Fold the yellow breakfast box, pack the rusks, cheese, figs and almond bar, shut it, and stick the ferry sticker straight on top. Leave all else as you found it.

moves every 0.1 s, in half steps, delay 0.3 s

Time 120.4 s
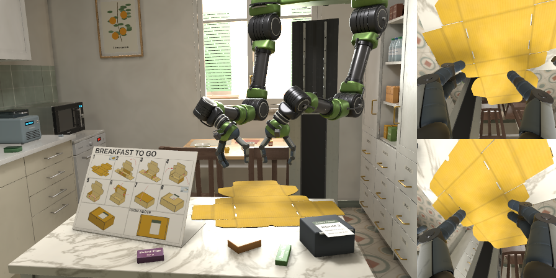C510 R522584590523597488415526547075t500453646i512545646m488545646e552543672 L561583586501600501404500526075t500547646i512455647m488455647e645539635

B504454538
B503459534
B503465530
B502472524
B502478519
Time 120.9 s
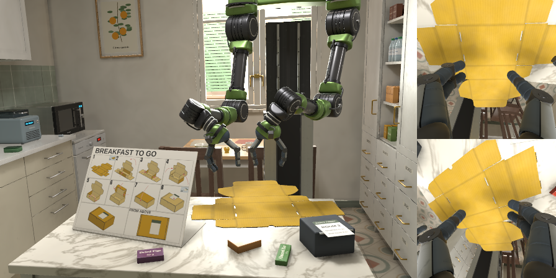C510 R512584578524597491409526533075t500453646i512545646m488545646e529543664 L552583580501600501401500511075t500547646i512455647m488455647e626539643

B501485513
B501491508
hold
hold
hold
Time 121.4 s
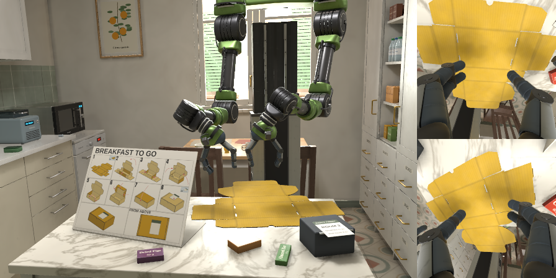C510 R509584573525597493407526526075t500453646i512545646m488545646e517544659 L548583577501600501400501503075t500547646i512455647m488455647e617539646

R501502501 L501502501
R499514501e499514496 L499512501e497512497
R499530501e500532497 L499530501e499532499
R501548501e499548499 L501548501e499548499
R503562503e500554500 L503562503e500554500
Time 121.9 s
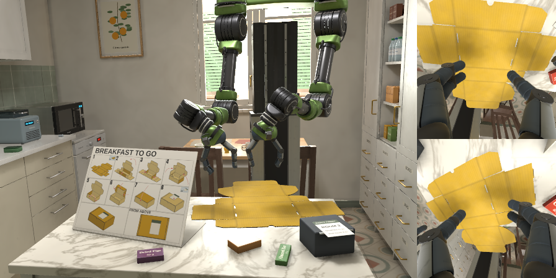C510 R509584572525597493407526526075t500453646i512545646m488545646e517544658 L549583577500600501400500503075t500547646i512455647m488455647e616539646

R504562501e500554500 L504564501e500554500
R503558503e499554499 L503560503e500554500
R503554503e500554497 L503554503e499554499
R503552503e500554497 L503552503e499554499
R501546501e500554497 L501546501e500554497
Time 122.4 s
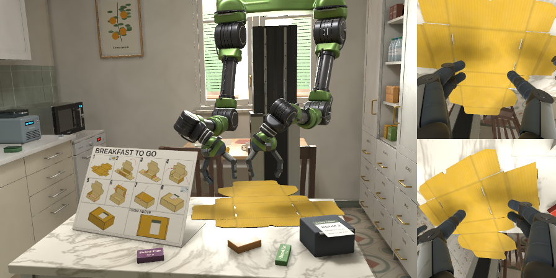C510 R509595572525597493407526526075t500453646i512545646m488545646e517552658 L548594577500600501400500503075t500547646i512455647m488455647e616547646

R501532501e499548496 L501534501e499546496
R501516501 L501516501
hold
hold
hold
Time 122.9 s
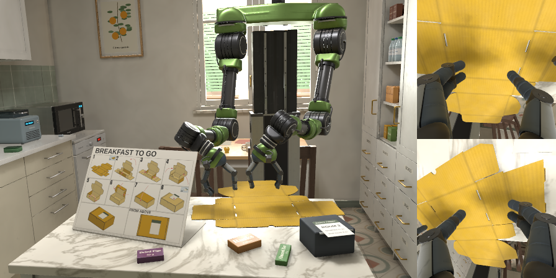C510 R509605572525597493407526526075t500453646i512545646m488545646e517563658 L548604577501600501400500503075t500547646i512455647m488455647e616558646

R499506516501510501500 L521506493500504503500
R496514530503520506500 L544514482501510504500
R493526552506534509500 L577524466501518507500
R491536568506546511500 L601530457501524507500
R488542582507554513500 L616534450501528510500
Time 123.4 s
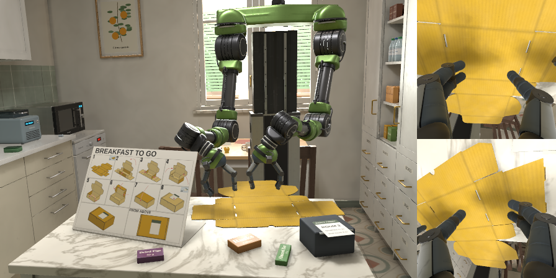C510 R509606573524597493407525528075t500453646i512545646m488545646e517565659 L550604577500600501400500504075t500547646i512455647m488455647e616560646

R487546583506558514500 L622538447501530510500
R487550575507552513500 L623538446500532511500
R490556561506544511500 L621540446501532510500
R493556541504528507500 L609544451501528510500
R497550523 L589548459501522507500
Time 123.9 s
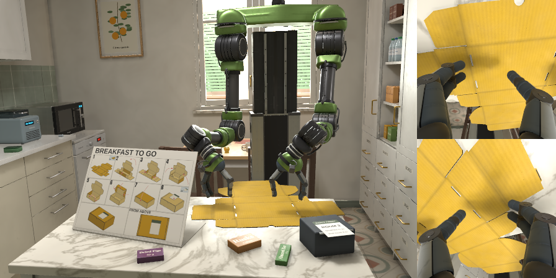C510 R506614587514599491421516559075t500453646i512545646m488545646e525568676 L570611567494600503403494522075t500547646i512455647m488455647e623560643

R499534510 L558552473
L530548487
L510534499500502500500
R501502501 L503518503
R506502497 L497506506
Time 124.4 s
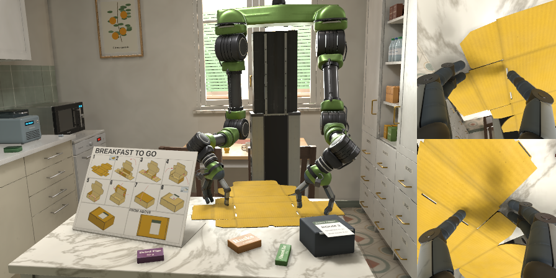C510 R505624594509599492430512571075t500453646i512545646m488545646e531567686 L589621558489599505408488537075t500547646i512455647m488455647e628557633

R510502493 L493504510
R513502490 L489504514
R516502490499500499500 L490504513
R524502496499502499500i500499501m500499501 L503504506501504501500i500501500m500501500
R534502500499506499500i500498501 L516504496501506501500m500502500
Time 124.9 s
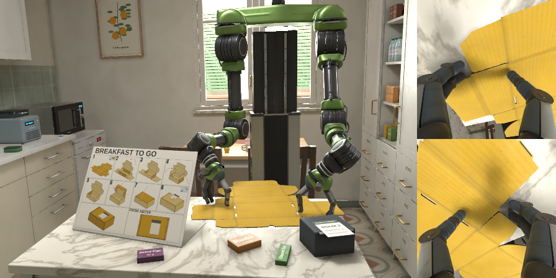C510 R505624593508599492430511571076t500453646i512547646m488546646e531567685 L589624558489599504408488538076t500547646i512454647m488454647e628556632

R542502506499508499500m500498501 L526504489501508501500i500502500
R548502509499510499500 L533502485501510501500
R551504509499510499500i500498501 L535502482500510500500
R551504509499510499500i500498500m500496500 L535502482500510500500i500498500m500498500
R549504510499510499500 L535502482500510500500i500497500m500497500
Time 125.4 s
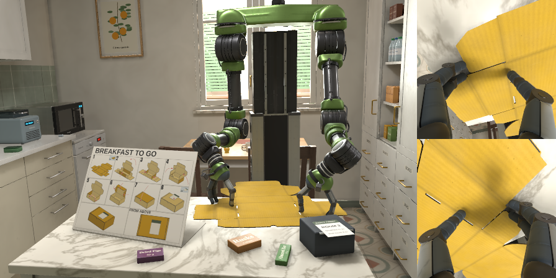C510 R510624592507599492433511573076t500453646i512546647m488548647e531567687 L590624558489599505410488541073t500547646i512457646m488457646e628556632

R549504510499510496500 L535502482501510501500m500496500
R551502509499510496500 L535502482501510501500i500497500
R548502509497510497500m500497501 L531502483501508501500i500496500m500496500
R537502506m500497501 L523502489500506500500m500496500
R521502504499504499500 L514502494
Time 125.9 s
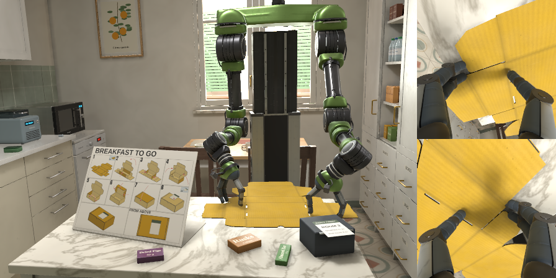C510 R520624594507599491438511578075t500453646i512545647m488546646e532566694 L597624554490599506413488548073t500547646i512456646m488456646e630553626

R508504506i500501500 L509502497i500497501m500496501
R501504507 L507502496m500496501
R500504508m500497500
hold
hold
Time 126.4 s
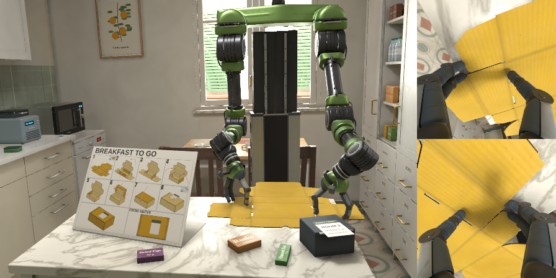C510 R525624594506599491441511580074t500453646i512544647m488545647e532566697 L601624551490599506415488551075t500547646i512454646m488455646e631551623

Rm500501500
Ri500502500
Rm500502500 Lm500496500
R503492503t500508492i500492489m500492489 L501492501t500493493i500508491m500507491
R501472504t500512486i500488484m500489484 L503470500t500489487i500512486m500512486
R489452494497492494500t500511488i500491490m500492490 L497450517500498500500t500488484i500512485m500513485
R469440480492478486500t500507498i500497500m500498500 L487438547500494500500t500494498i500503500m500504500
R448448464487464479500t500501497i500499497m500499497 L477448585500488497500t500499497i500501497m500501497
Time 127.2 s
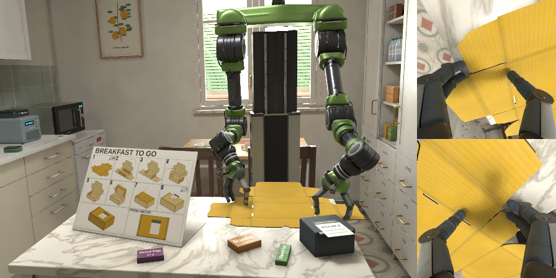C510 R524624595507599491441511580070t500455644i512543645m488542645e532566698 L601624551490599506414489551072t500545645i512456645m488455645e631550622

R434466453482454473500t500504498i500497498m500497498 L467470612499484496500t500496498i500503498m500503498
R427482446480448472500t500511495i500491496m500491496 L463492627499482496500t500487493i500510494m500510494
R425492442479446470500t500500497i500500498m500501498 L458504634499482496500t500500499i500499500m500499500
R424494440479446470500t500501499i500499499m500499499 L460508636500482494500t500494495i500504497m500504497
R425494442480446472500t500494499i500504499m500504499 L458508637500482494500t500506499i500496499m500496499
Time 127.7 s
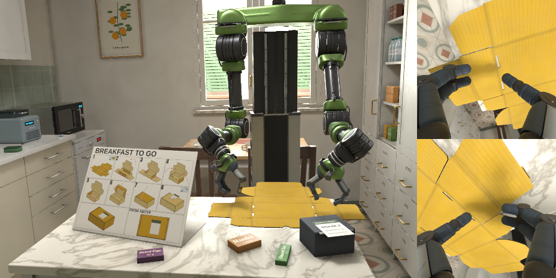C510 R518615590518597487430522568047t500467633i512532633m488531633e531567689 L599614561491599505412490546048t500534633i512468633m488468633e632558635

R434494447482452473500 L460508636499482496500i500497499m500497499
R446494457485460479500 L461508637499482496500t500506501
R463494472490472484500 L462508636499482496500
L462508636499482496500
R494496494 L462508636499482496500
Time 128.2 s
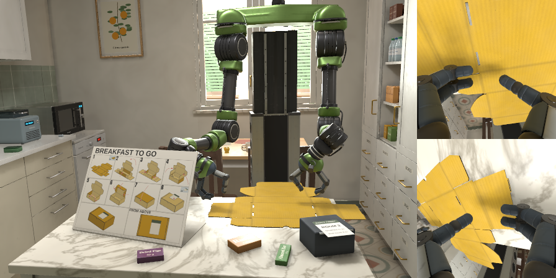C510 R503614578544589485418546534046t500468630i512531631m488531631e515565663 L590615588495600503406494534043t500530629i512470630m488470630e634567663

L463508633499480496500
L467508620499482496500
L473506600499486499500
L481504569499490499500
L491502540
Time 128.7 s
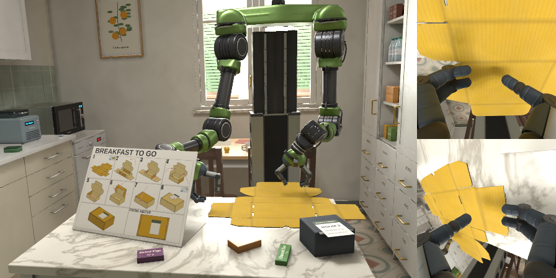C510 R499613574551585487418553522048t500467630i512532631m488532631e507562654 L582617615499600501402499522048t500533629i512468631m488468631e643567686

hold
L500500506
hold
hold
hold
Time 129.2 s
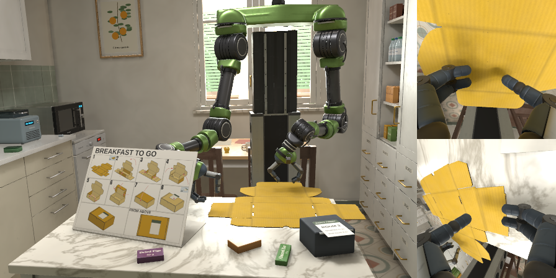C510 R499613574551585487418553522048t500467630i512532631m488532631e507562653 L578618629501600500401501515048t500533629i512468631m488468631e651565693

hold
L499500501
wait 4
L500512503
L500526503
L500538503
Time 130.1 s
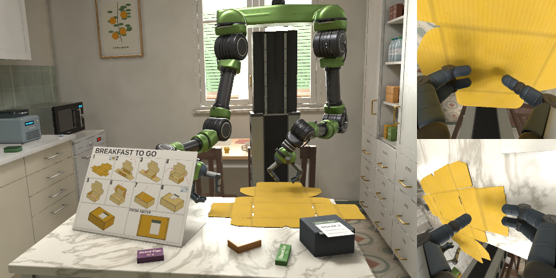C510 R499613574551585487418553522048t500467630i512532631m488532631e508562654 L578618629500600500401500515048t500533629i512468631m488468631e651565692

R501502501 L499542501
R501516501 L499546501
R503532500500498500500 L499546501
R504548499 L500544503500498500500
R506554497 L500540503
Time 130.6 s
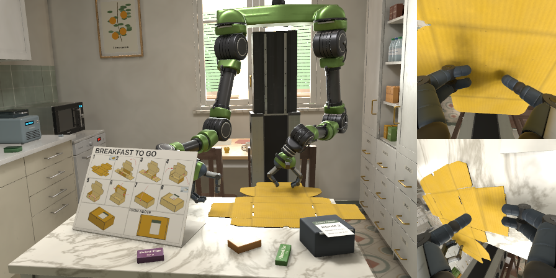C510 R499613574551585487418553522048t500467630i512532631m488532631e508562653 L578624629500600500401500515048t500533629i512468631m488468631e651565692

R516544496 L500528503
R524530496499498501500
R533514496
R537506497
R538500499
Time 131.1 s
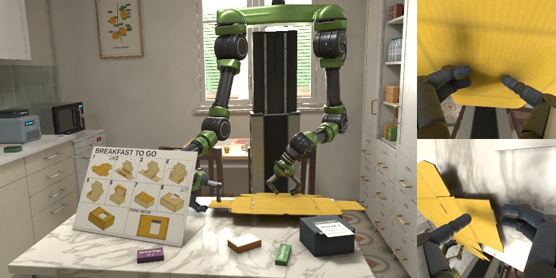C510 R500622573552585488418553521048t500467630i512532631m488532631e506561651 L577633629501600500401501514048t500533629i512468630m488468631e650566691

R534500497500500503500 L501498501
R528504497504500521500 L501490501
R521510499510500541500 L501480501
R514514500515500561500 L501472501
R510518501518500572500 L503470503
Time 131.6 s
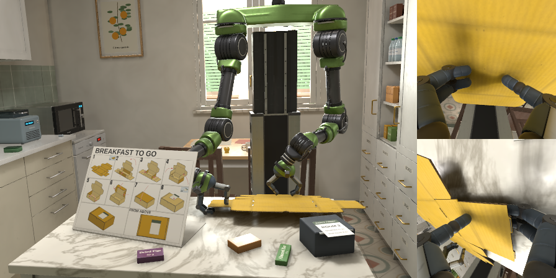C510 R507624572550586488417552520048t500467630i512532631m488532631e509562652 L577633629501600500401501514048t500533629i512468630m488468631e650566691

R506512500517502579500 L503476503
R506506500517500582500
R504494499517500582500
R506486500518500581500
R506482500518500581500
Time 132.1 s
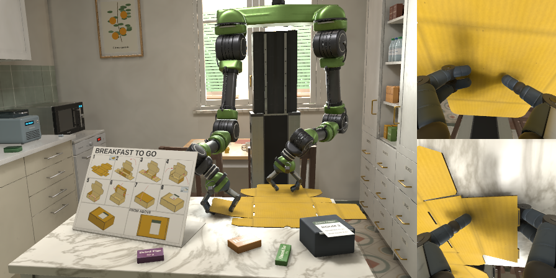C510 R508628572508600499403508524048t500467630i512532631m488532631e517564657 L577628629500600500401500514048t500533629i512468631m488468631e651565692

R507484499519500582500m500500499
R508486500519500579500
R508486500518500572500
R507490501512500550500
R503496503507500524500t500498502
